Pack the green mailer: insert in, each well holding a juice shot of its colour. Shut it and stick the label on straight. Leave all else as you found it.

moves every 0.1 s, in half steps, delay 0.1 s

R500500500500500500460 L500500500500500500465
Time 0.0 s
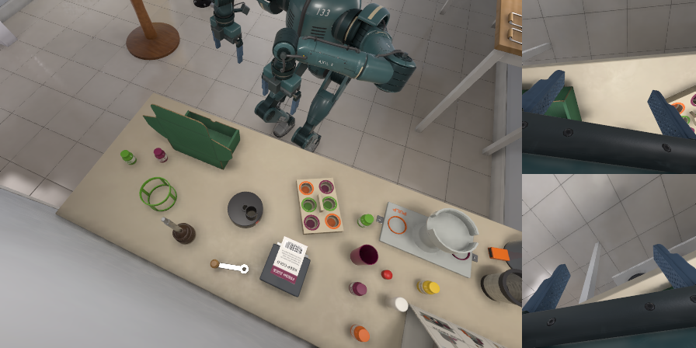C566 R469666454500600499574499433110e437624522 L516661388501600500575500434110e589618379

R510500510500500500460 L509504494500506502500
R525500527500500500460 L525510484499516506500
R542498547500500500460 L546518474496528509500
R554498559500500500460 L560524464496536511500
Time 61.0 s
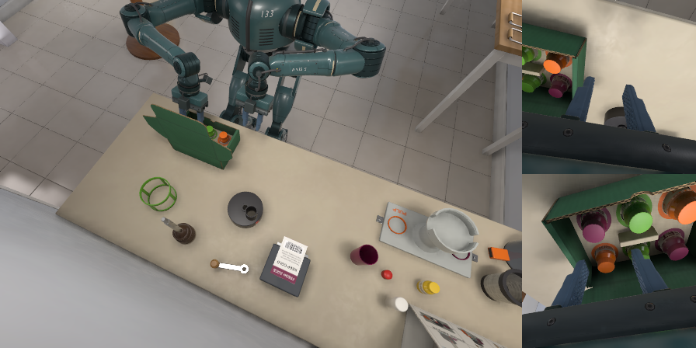C566 R441681379487595471591500459066e399634449 L497673375489596476591501459038e580619395

R528526471496500501500 L543484508
R515534485 L522492504
R507538493
R502540498
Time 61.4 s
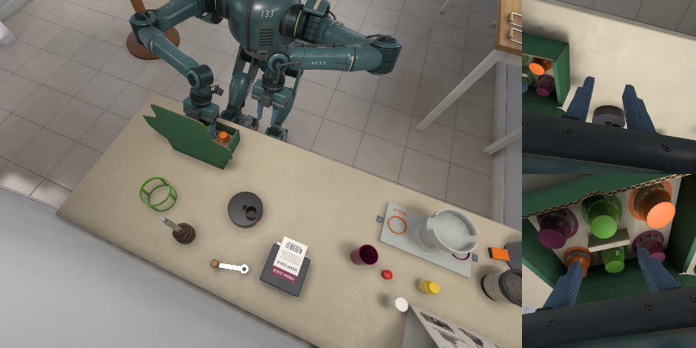C566 R447687373486594469591500459072e403637445 L505670377489597476591501459038e586620398

R500540500
R500536502
R500530502
R500518500
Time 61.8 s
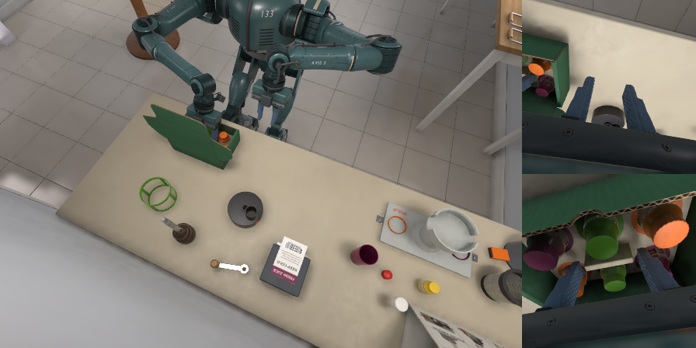C566 R447695373486594469591500459072e403641445 L505670377489597477591500459038e586620397

hold
hold
hold
R500498500500500500482
hold
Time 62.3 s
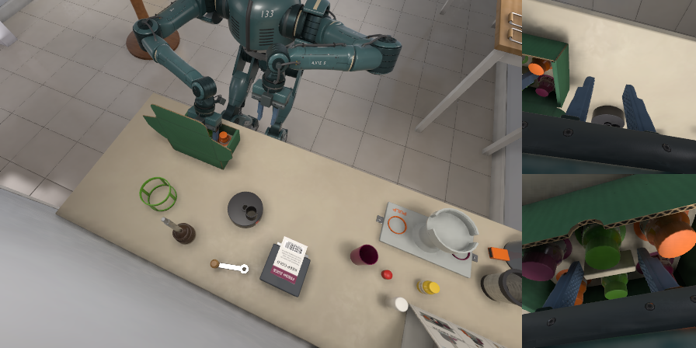C566 R447696373486594469591500459071e403641445 L505670377489597477591500459038e586620397

hold
hold
hold
hold
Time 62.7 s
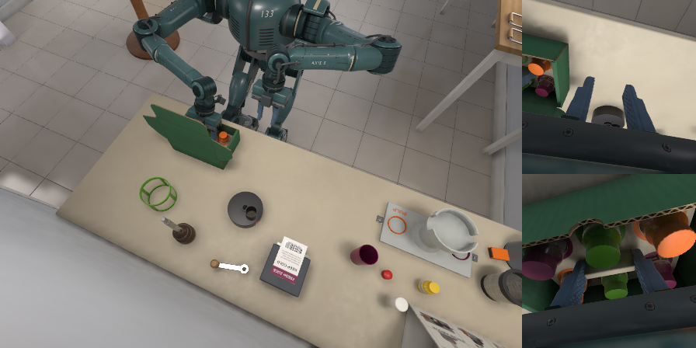C566 R447696373486594469591500459058e403641445 L505670377489597477591500459038e586620397

hold
R500496500
R500494500
R500494500500498500500
R500496498
R500502498
R500504500
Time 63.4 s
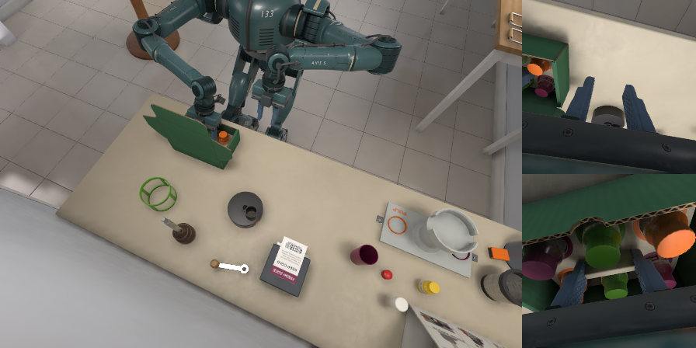C566 R447696373486594469591500460058e403641445 L505670377489597477591500459038e586620397

hold
hold
R500500500500500500518 L500500500500500500486
hold
hold
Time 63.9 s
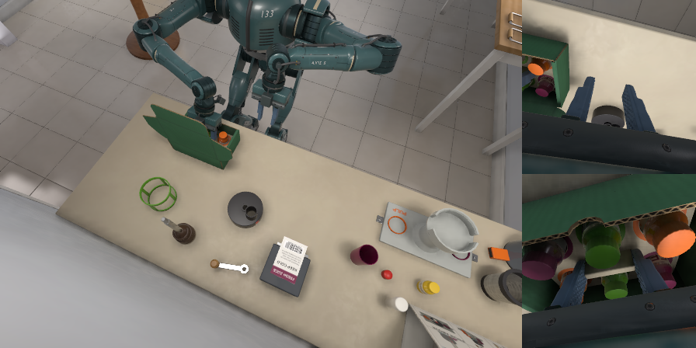C566 R447696373486594469591500460058e403641445 L505670377489597477591500459029e586620397

hold
hold
hold
hold
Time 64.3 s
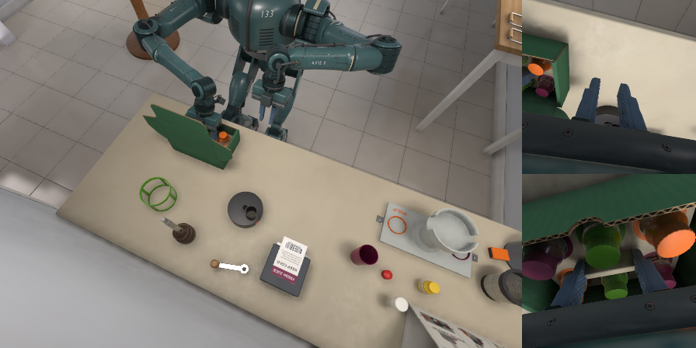C566 R447696373486594469591500460066e403641445 L505670377489597477591500459024e586620397

hold
hold
hold
R500488500 L488504498
R500466500 L467512494
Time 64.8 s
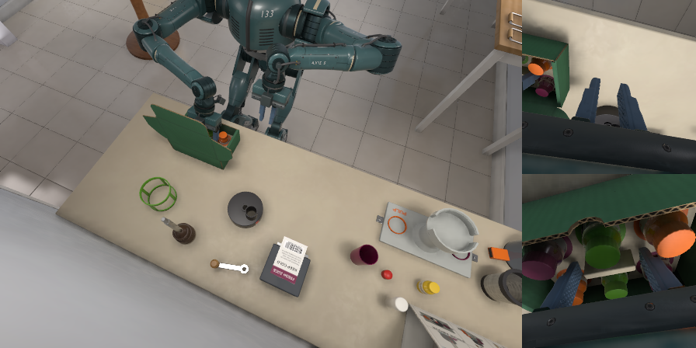C566 R447695373486594469591500460076e403641445 L505671377489597477591500459024e585620397

R495440505 L441522489e441488479
R486420512 L417532486
R468428529504500499500 L405536484
R445460553507500497500 L405536484
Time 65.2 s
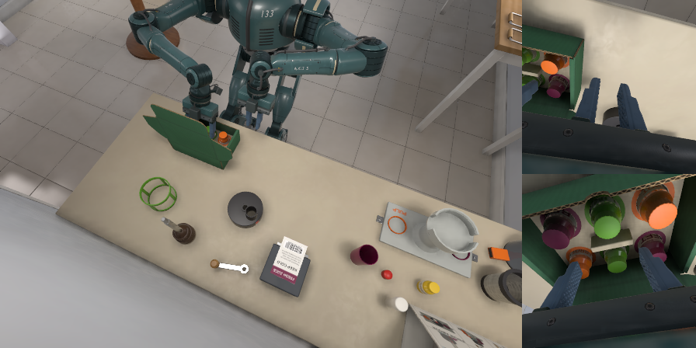C566 R444681376487594470592500460076e400634448 L489677374490597477591500459024e569619391

R432488569509500496500 L421528487
R430496570509500496500 L443520491
R444498559507500497500 L467512494
R460500541506500499500 L486506497
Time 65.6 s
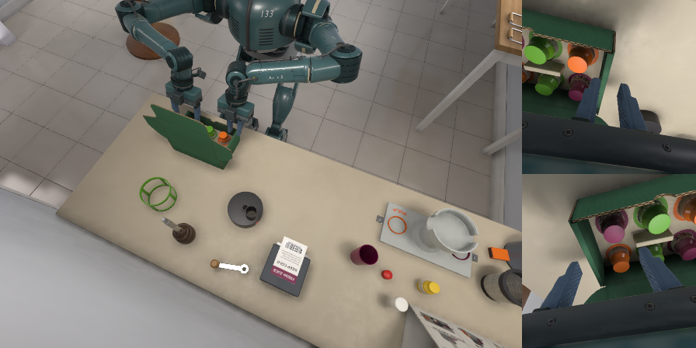C566 R430679389489596474592499460076e387634460 L476681371490597477591500459024e556621389

R477502524 L496500499
R490500510
hold
hold
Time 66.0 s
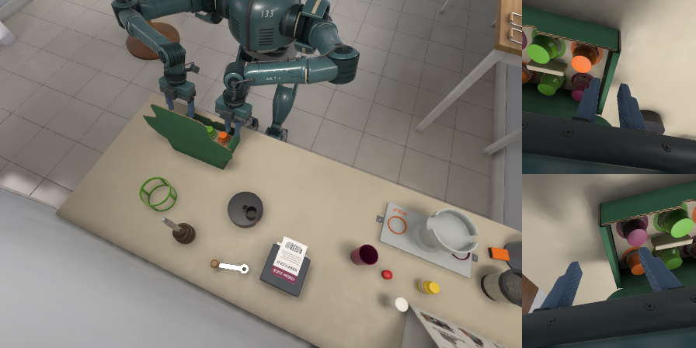C566 R427679393489597476592500460076e385634463 L476681371489597476591500459024e556621389

hold
hold
R487494502504514491460 L502488490497514504500
R473486505508528481460 L502476478496530509500
R458478508511542472460 L504466470495544513500e544506502
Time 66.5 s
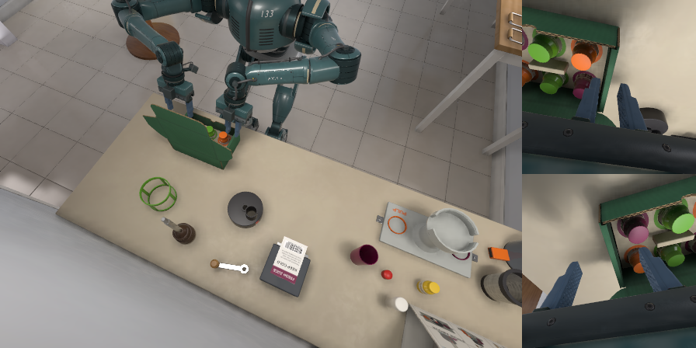C566 R425678393494598480587495451067e384634464 L476679369484596476587502450024e559621389

R454476508513550466460 L502462466495552515500e548506505
R452474505513554464466 L502462466493556517500
R457474504513554464500 L504464468493556517500
R459474500513554464500 L504468468493556517500
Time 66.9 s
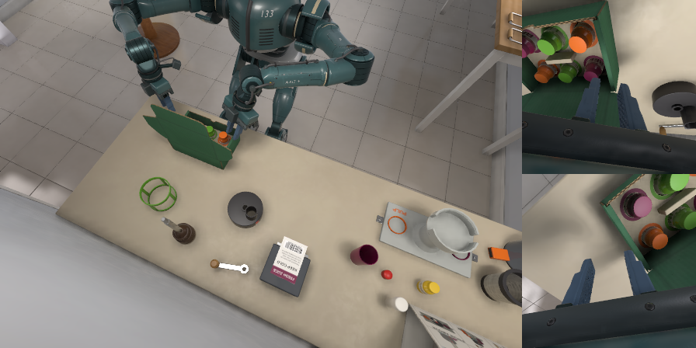C566 R415672394513598488560482422031e381635469 L477671362465592483560508421024e569624390

R464476497513552464500 L504470470493558515500
R464478495515552464500e493500513 L506470469493558515500
R463476489515554464500 L507468465493558517500
R458470474513554464500 L511470455493556517500
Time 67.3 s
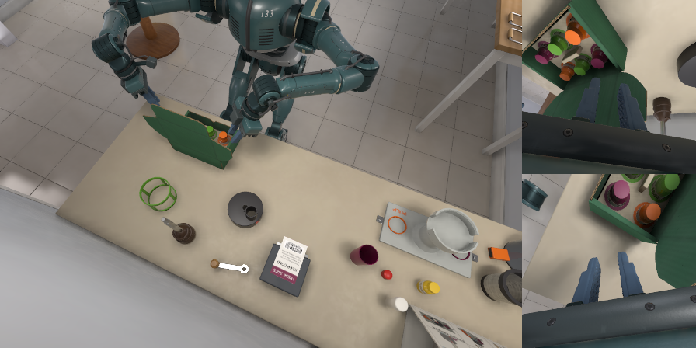C566 R407667393535593489520481404024e379636471 L478664355449586497522509403024e573630389

R456468461513554464500 L512476447493556517500
R467470447515554464500 L514484446493558517500
R481478439515552466500 L513494452493558517500
R495492440512546470500 L505506462493552515500e443512489
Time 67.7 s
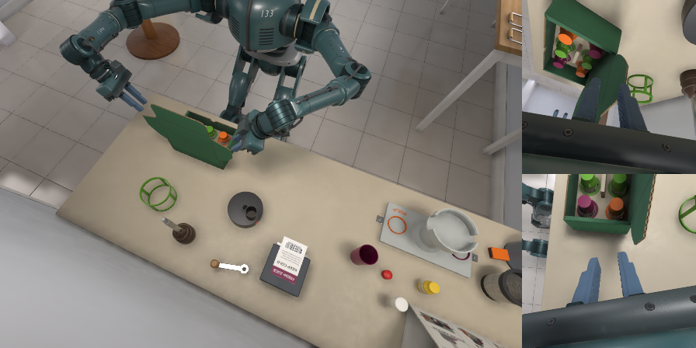C566 R400660383553582481478492403024e384636464 L481661345442579516480505402024e565635387

R503504450509538475500 L497518473493542513500e445508492
R518522461505524485500 L482530488495526507500
R530538471 L471542501
R532542482 L470542509
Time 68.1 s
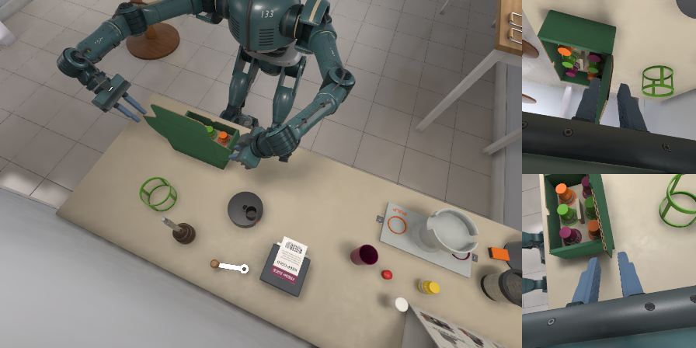C566 R404665374559576475460501409024e387639460 L478667342441577526459500409024e556638385

R525532488 L478532510
R513516494 L486516508
R504506499
hold
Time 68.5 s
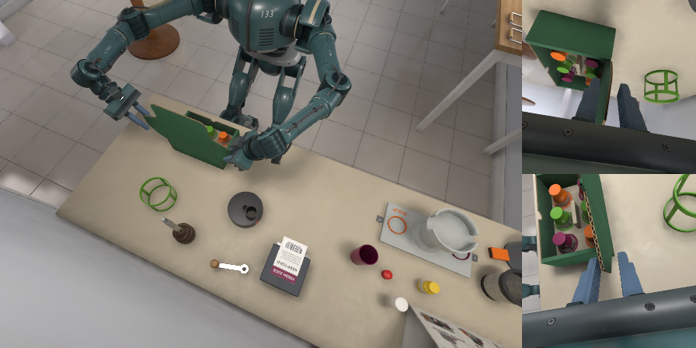C566 R407669372559577474460500408024e387641459 L475671343441577526460500408024e556640385

hold
R500500500500500500496 L500500498500500500496
hold
R500500500500500500496 L500500500500500500496
L500500502500500500496
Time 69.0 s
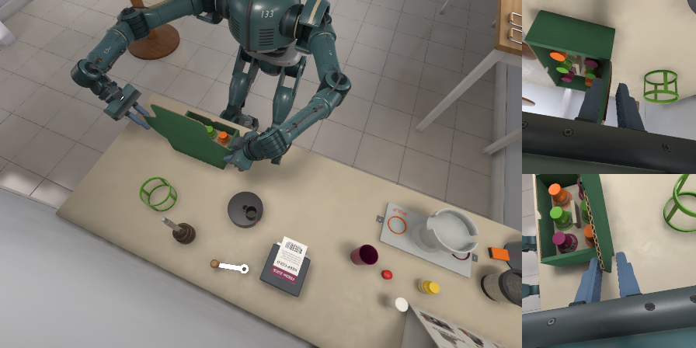C566 R407669372559577474460500408017e387641459 L475671343441577526460500408020e555640385

R500500500500500500496 L500500500
L500500500500500500496
R500500500500500500497 L500500500
L500500500500500500497
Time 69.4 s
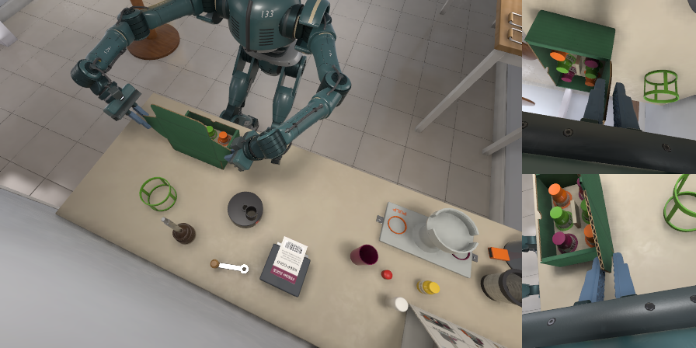C566 R407669372559577474460500408010e387641459 L475671343441577526460500408012e556640385

R500500500500500500497
L500500500500500500497
R500500500500500500497
L500500500500500500497
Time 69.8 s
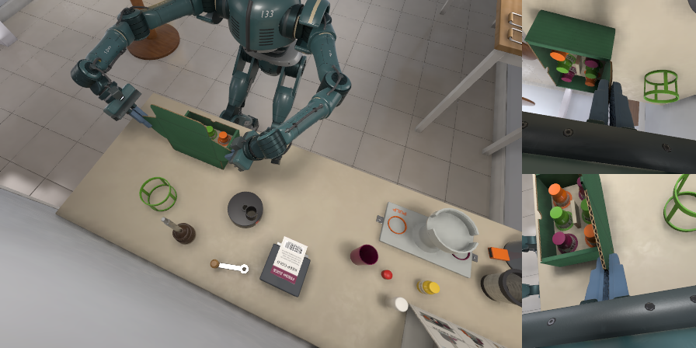C566 R407669372559577474460500408003e387641459 L475671343441577526460500408003e556640385

hold
R500500500500500500506
R500500500500502500500 L500500500500498500506
R502500502500512500500 L501500504500488500500
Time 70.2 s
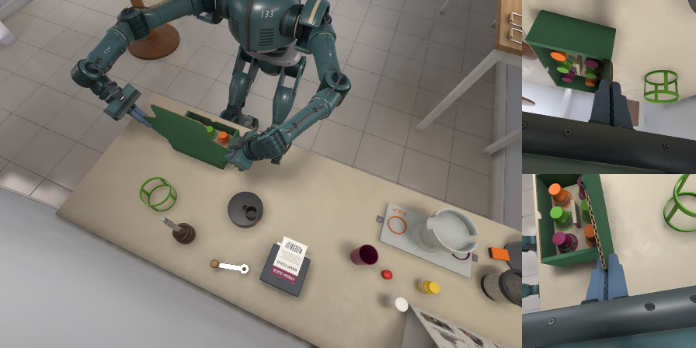C566 R407669372559577474460500408002e387641460 L475671343441577526460501408002e556640385

R505500507502524500500 L502500509500476500500
R506500509502534500500 L502500511502468498500
R508498510504536499500 L502498513505464497500
R510498510504538499500e476488542 L500498512505462497500
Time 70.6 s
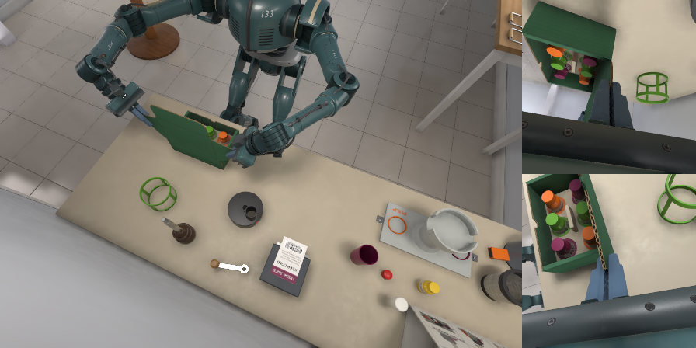C566 R408669374553577464443501418002e381642468 L475671345438577516477502403002e565640386

R512498510504538499500 L499498514504462499500e541482510
R512498510504536501500 L499498516503464496500
R513498508504536501500 L499498516503464496500
R515500507502538500500 L497500516500462498500
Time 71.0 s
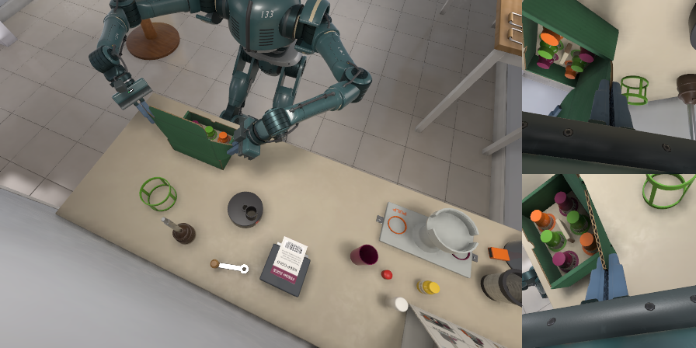C566 R410669376542578454423504436002e377638476 L475671348437578500505504400002e573636388

R515498507502538502500 L497498516500462498500
R515498507502536502500 L495498515500464498500
R515498505502536502500 L493500515500464498500
R515498505502536502500 L493500515500464498500
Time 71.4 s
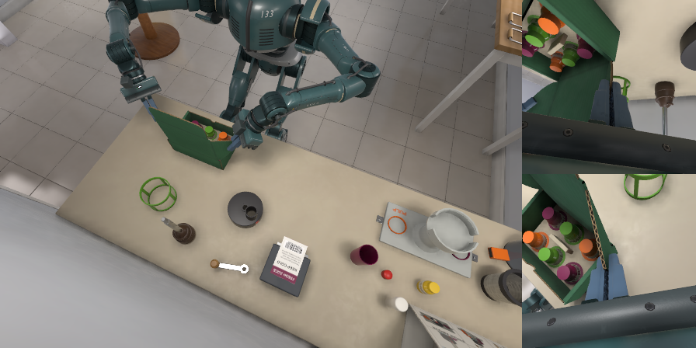C566 R413669378527579445408504460002e375634480 L475671351441579483532504405002e576632390

R518496503502536502500 L493500517500464498500
R518496501502536502500 L491500515500464498500e484470501
R516496501500536502500 L489500514500462498500
R516498499500536502500 L489500514500462498500
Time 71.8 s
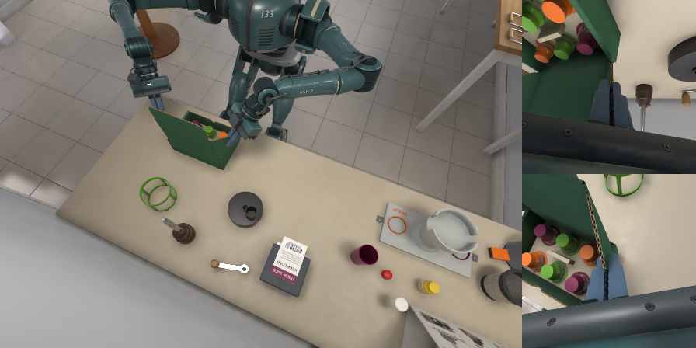C566 R416669379511579440401503486002e377630478 L473671354448579467557503418002e574627390

R517498497500538502500 L488500512500464498500
R517496497502538502500 L488500510500464498500
R515496495500536502500 L488500510500464498500
R513496494500536502500 L486500510500464498500
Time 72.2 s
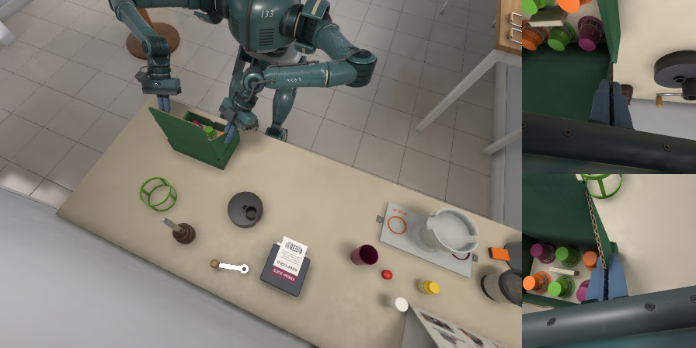C566 R420669379493580440401502514002e381627472 L471670357461579454577502437002e566623389

R513496496499536504500 L488502510498464498500
R516500501493532507500 L490506512493466503500
R515504505484528509500 L493510515484472507500e467488500
R515510509476522510500 L499514518478480510500
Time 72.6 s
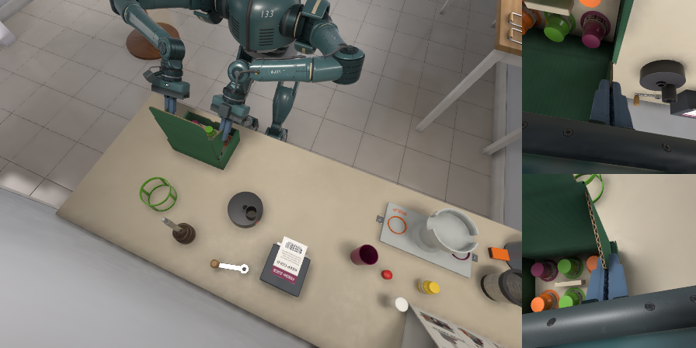C566 R423669379476577441407500538002e385624466 L469671359473577442591500458002e557620389

R514514511471514511500 L501518516473486511500
R512516514467508514500 L505522517469492514500
R511516516466502516500 L507522516469496514500
R510520514466500516500e500524492 L508524514467498514500
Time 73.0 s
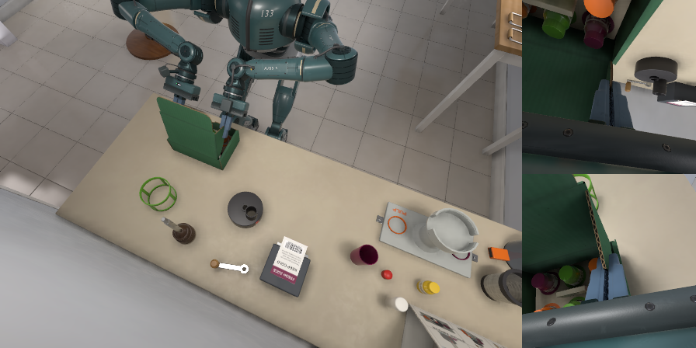C566 R425673381463560429412501547002e385628464 L469674363472560425594502466002e555623388

R508520514467498514500e502526490 L506524511467500514500
R508518512471498513500e504524489 L506524511471500513500
R507514507478498510500 L504520509478500510500e483522495
R506508503487498506500 L503512505487500506500
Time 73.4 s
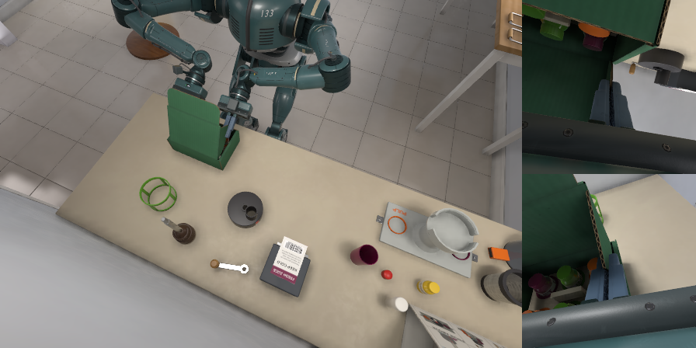C566 R426677384458538417411503546002e386633462 L470678366467538414594504465002e552628386

hold
R502498500
hold
L498502500500500498540
L498502498500500498540
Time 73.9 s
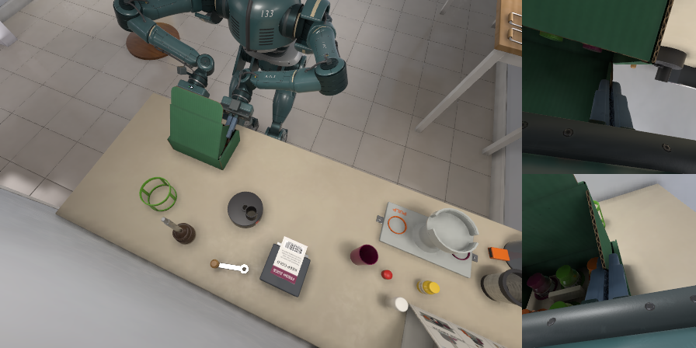C566 R426678385458534416411503546002e386634462 L470679366466534412594504465002e551629386

L500502498500500500540
hold
R500498498498500500500
hold
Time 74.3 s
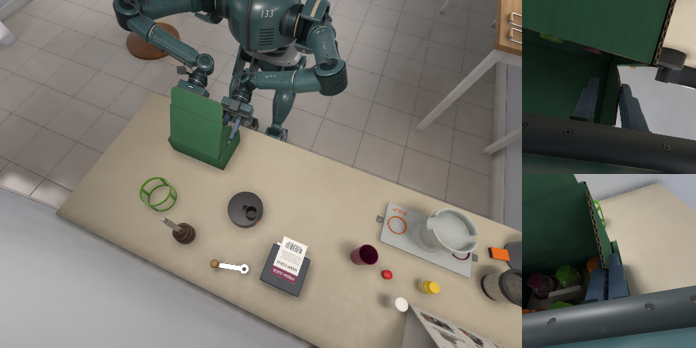C566 R427677385458535416411503545002e386633462 L470680366466534412594504465036e551629386

hold
hold
L502498502
L508490520
L515476537502498500500
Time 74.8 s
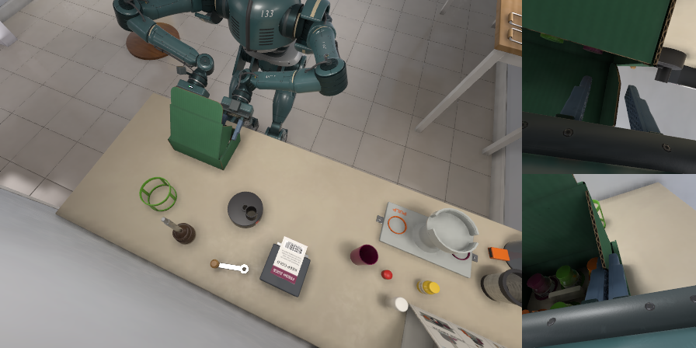C566 R427677384458535416411504546002e386633462 L471679366466534412594504465045e551629386

L520460543509490504500e499476506
L524444535519480510500e505470507
L521434516530468516500e507472507
L519430497539460520500e513474507
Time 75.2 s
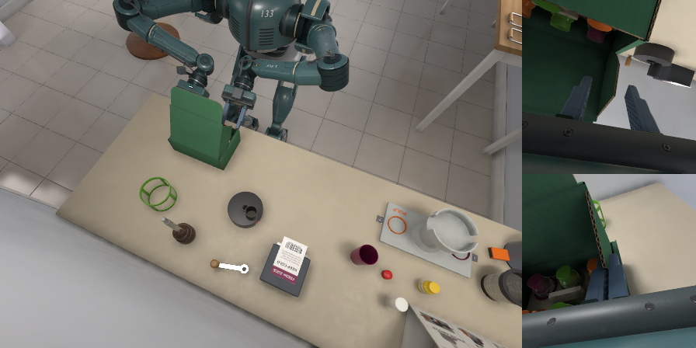C566 R427677384458535416411504546002e386633462 L475670374473541413596511475045e552623388

L514428488543458522500e509476508
L512428488543456522500e505478507
L510432490543456522500e500464512
L503436493543458522500e495456517
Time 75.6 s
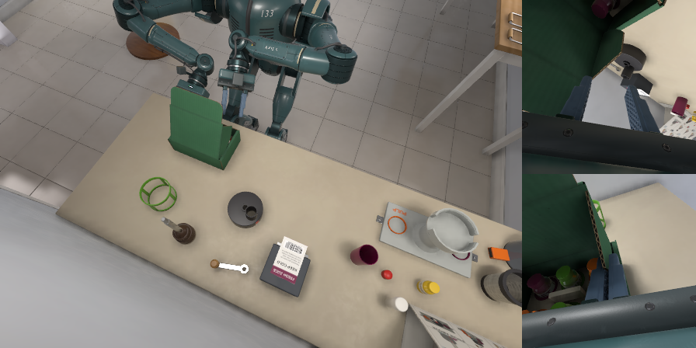C566 R427677384458535416411504546002e386633462 L478655372491563423595529513045e553618389

L493440495543458522500e486452520
L482448497543458522500e472458519
L466454496541458522500e459470515
L452464497541458522500e446472518
